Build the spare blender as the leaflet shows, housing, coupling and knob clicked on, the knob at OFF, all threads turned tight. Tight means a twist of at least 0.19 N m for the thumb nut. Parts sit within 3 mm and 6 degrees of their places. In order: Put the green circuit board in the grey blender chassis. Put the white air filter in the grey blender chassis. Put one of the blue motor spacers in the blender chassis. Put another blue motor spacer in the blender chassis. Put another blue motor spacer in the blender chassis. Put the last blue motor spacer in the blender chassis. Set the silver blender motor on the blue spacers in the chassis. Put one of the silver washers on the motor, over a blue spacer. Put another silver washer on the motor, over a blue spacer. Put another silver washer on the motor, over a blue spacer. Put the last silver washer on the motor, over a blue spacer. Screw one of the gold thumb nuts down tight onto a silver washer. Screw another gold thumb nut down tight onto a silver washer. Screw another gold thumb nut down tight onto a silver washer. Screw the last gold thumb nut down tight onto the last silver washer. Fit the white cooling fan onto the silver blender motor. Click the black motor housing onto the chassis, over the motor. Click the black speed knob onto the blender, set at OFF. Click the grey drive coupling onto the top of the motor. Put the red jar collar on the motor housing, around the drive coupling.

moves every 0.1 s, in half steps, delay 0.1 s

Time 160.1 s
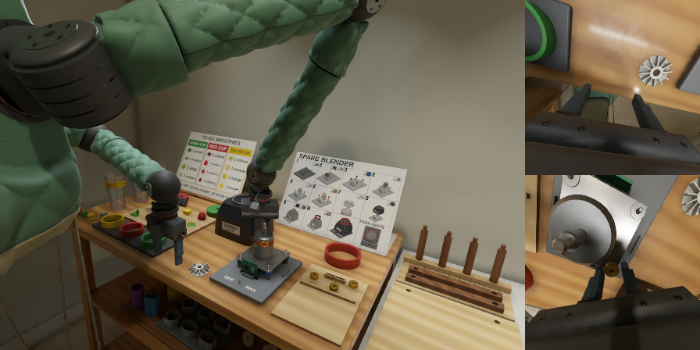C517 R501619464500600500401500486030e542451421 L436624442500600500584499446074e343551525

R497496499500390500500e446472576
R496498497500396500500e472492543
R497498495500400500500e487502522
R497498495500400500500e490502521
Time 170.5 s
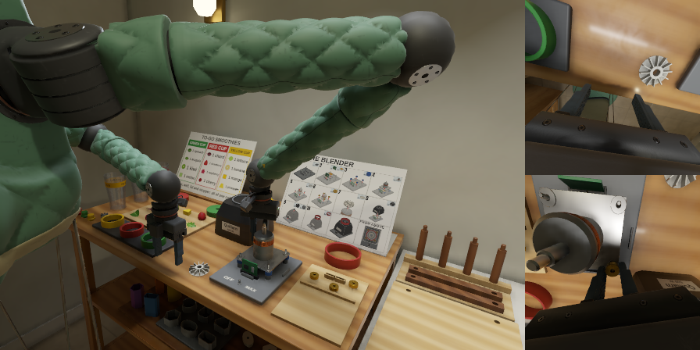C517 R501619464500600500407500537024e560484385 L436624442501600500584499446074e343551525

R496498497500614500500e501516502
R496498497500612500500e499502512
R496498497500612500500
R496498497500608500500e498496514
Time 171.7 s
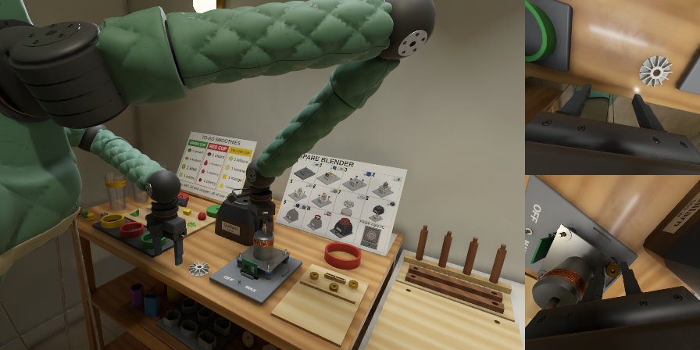C517 R501619463500600499462501593030e556472396 L436624442500600500584499446074e343551525

R497496499500388500500e469454569
R496498497500390500500
R496496497500394500500
R498496496500398500500e474472551
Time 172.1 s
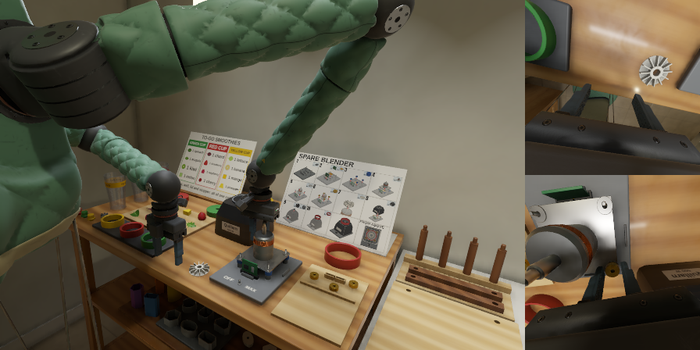C517 R501619463500600500407500536030e551462407 L436624442500600500584499446074e343551525

R498496496500400500500
R498498496500392500500e460464571
R497496499500388500500e444456590
R496496500500388500500e436454596
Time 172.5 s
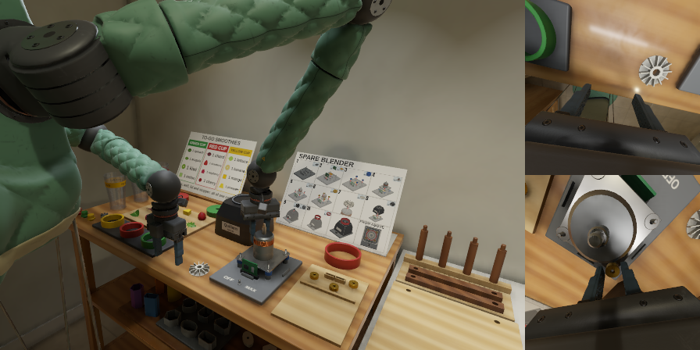C517 R501619463500600500408500461030e545454417 L436624442500600500584499446074e343551525

R496496500500392500500e429456600
R496498497500394500500e437468585
R498498496500398500500e470490544
R497498495500402500500e491504518
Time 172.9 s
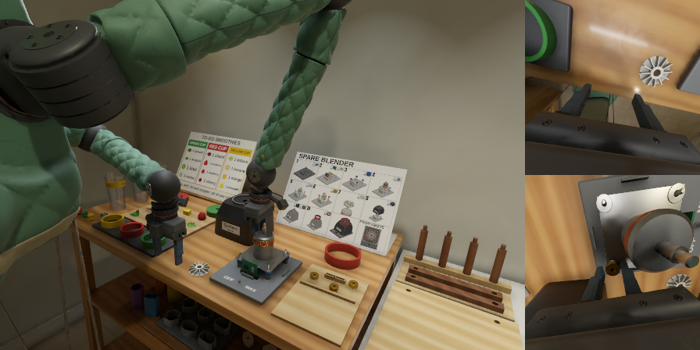C517 R500619464500600500462500408030e533445433 L436624442501600500584499446074e343551525

R499496494500400500500e491502518
R497498495500402500500e486502525
R496498497500404500500e485500528
R495498498500402500500e485502528
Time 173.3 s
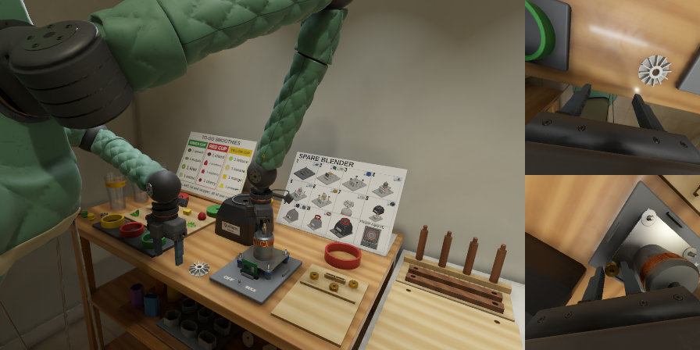C517 R501619463500600500533500406030e533445432 L436624442500600500584500446074e344551525

R495496498500404500500e486500525
R496498497500402500500e484500526
R498498496500404500500e481500529
R498498496500408500497e493504517
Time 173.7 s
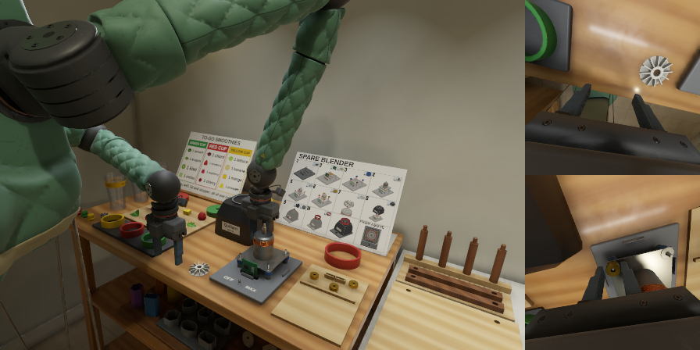C517 R501619464499600500586501449030e532445433 L436624442501600500584499446074e343551525

R496496497500420500500e508514498
R496498496500440500500e517520489
R497498495500468500500
hold
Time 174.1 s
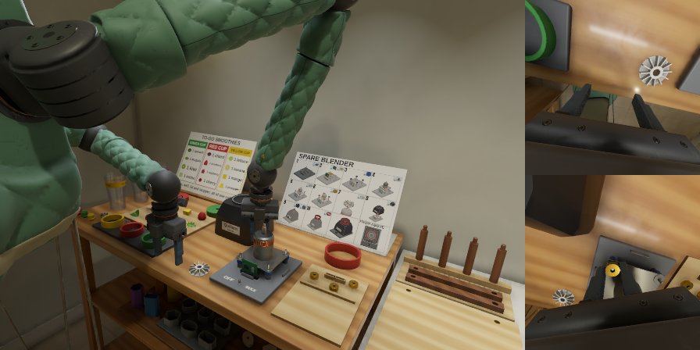C517 R501619463499600500600501498027e535446430 L436624442500600500584499446074e344551525

hold
hold
hold
hold
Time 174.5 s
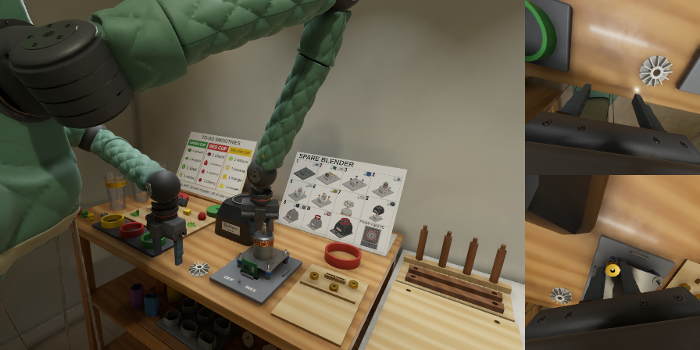C517 R501619463499600499600501499027e535446430 L436624442501600500584499446074e343551525

R496498497502526499492
R496498497501554497500
R498498496500584500500e542542450
R497498495500602500500
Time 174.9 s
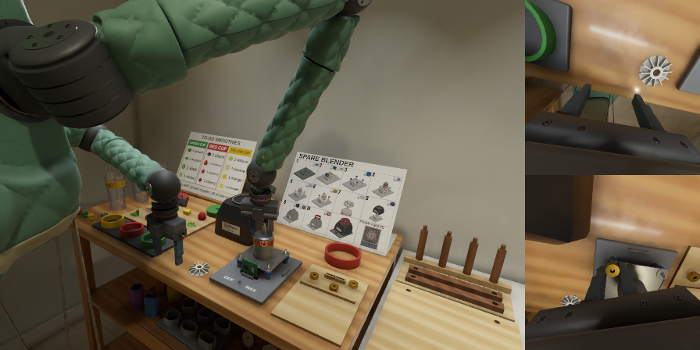C517 R501619464500600500597500475024e539449424 L436624442500600500584499446074e344551525

R496498497500614500500e546556439
R496498497500612500494
R496498497500612500500
R496498497500614500500
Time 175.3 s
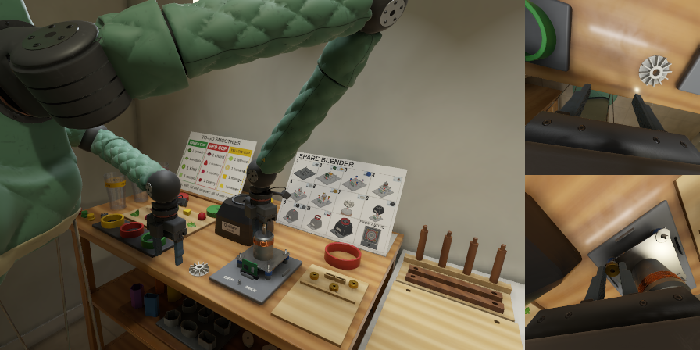C517 R501619464500600500548500413024e549459410 L436624442501600500584499446074e343551525

R496498497500612500500
R496498497502614499500
R496498497502614499500
R496498497502616499500
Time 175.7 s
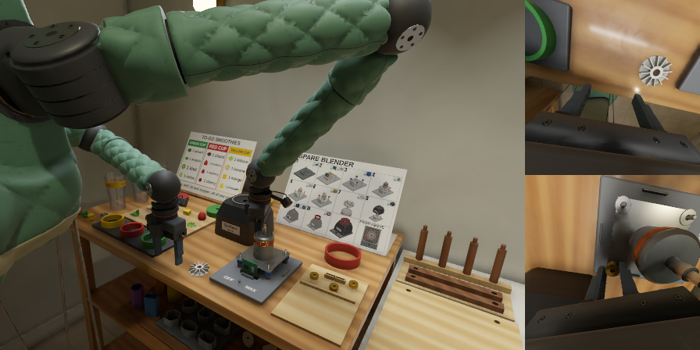C517 R501619464501600500469500405024e555470398 L436624442501600500584499446074e343551525

R496498497500614500500
R496496497502614499500
R496496497502614499500
R496496497502614499500
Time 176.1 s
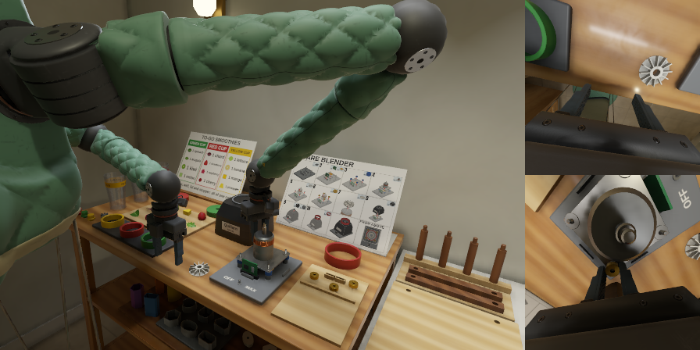C517 R501619464501600500409501458024e558479390 L436624442501600500584499446074e343551525

R496496497500614500500
R496496497500614500500
R496496497500614500500
R496496497500614500500
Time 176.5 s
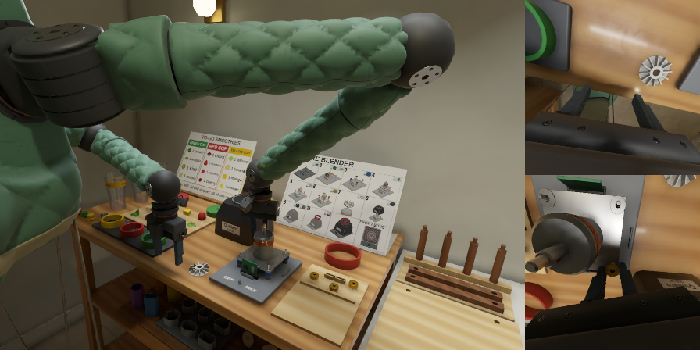C517 R501619463500600500407501538024e560485385 L436624442501600500584499446074e343551525

R496496497500616500500
R496496497500614500500e500510504
R496496497500612500500e499498512
R496496497500610500500e497494517
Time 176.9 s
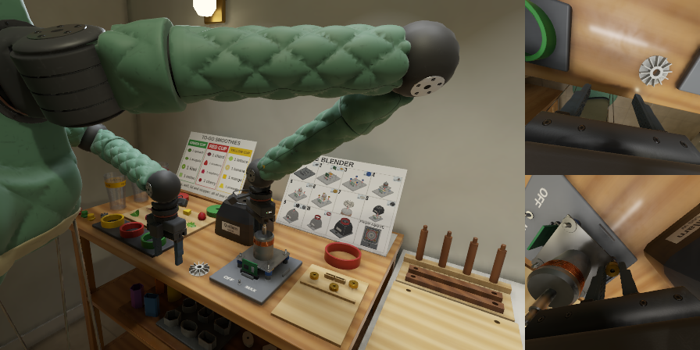C517 R501619464500600499465501594024e560488382 L436624442500600500584499446074e343551525

R496496497500592500500e495476529
R496496497500566500510e488452553
R496496497500516500506e478428578
R496496497500464500500e477438571
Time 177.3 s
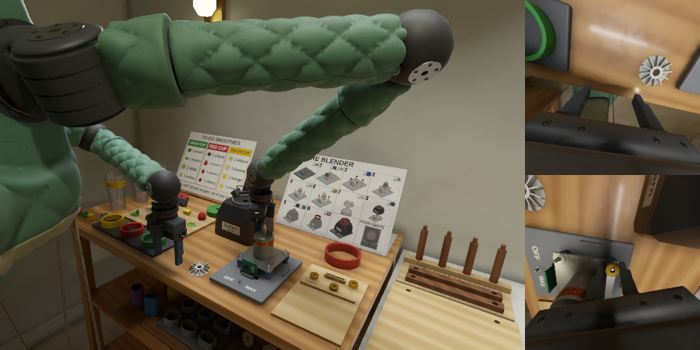C517 R501619464500600500522500598024e560483386 L436624442500600500584499446074e343551525

R496496497499422498500
R498496496499398498500
R498496496500388500500e480456555
R498496496500388500500
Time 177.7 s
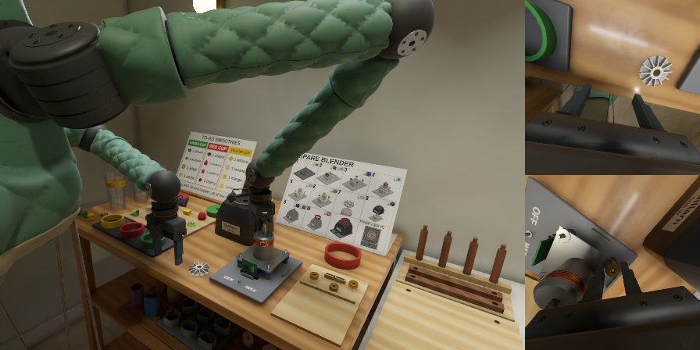C517 R500619463500600500465501594030e556472396 L436624442501600500584499446074e343551525

R499496498500386500500
R497498499500388500500e468456570
R497496499500394500500
R497496499500398500500e474472551
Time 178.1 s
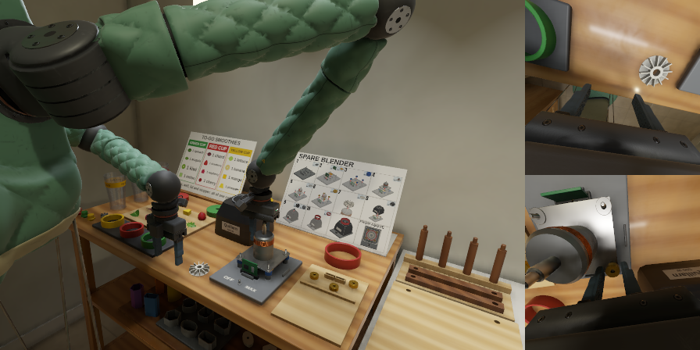C517 R501619463500600500408500539030e551462407 L436624442500600500584499446074e343551525

R496496497500396500500
R498498496500394500500e460464569
R498496496500388500500e444452590
R497496499500386500500e435452599
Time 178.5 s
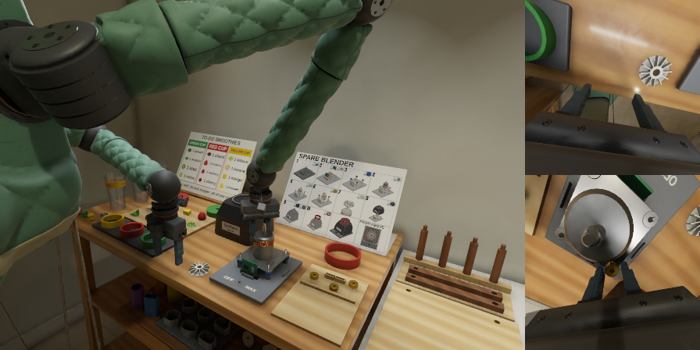C517 R501619463500600500407500464030e545455417 L436624442500600500584499446074e343551525

R496496500500392500500e429456600
R496496497499396498500e440470581
R497498495500396500500e460486555
R497498495500400500500e483500529
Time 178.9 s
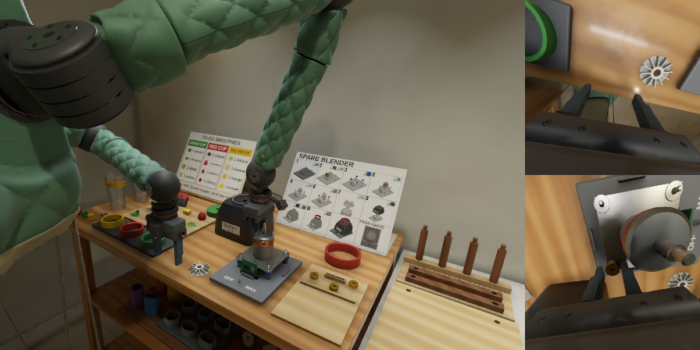C517 R501618464501600500460500408030e533445432 L436624442501600500584499446074e343551525

R500498496500402500500e493506517
R498498496500402500500e491504518
R496496497500404500500e488502521
R495496498500402500500e488502521
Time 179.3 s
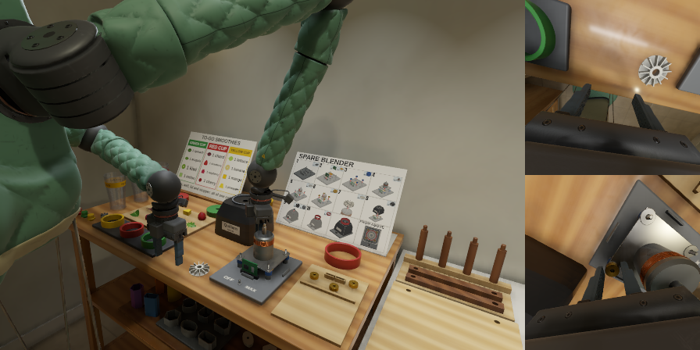C517 R501619463500600500530500404030e533445432 L436624442500600500584500446074e344551525

R495496498500402500500e486502525
R496498497500402500500e483500529
R497498495499404498500e480500532
R497498495499406498497e491506518
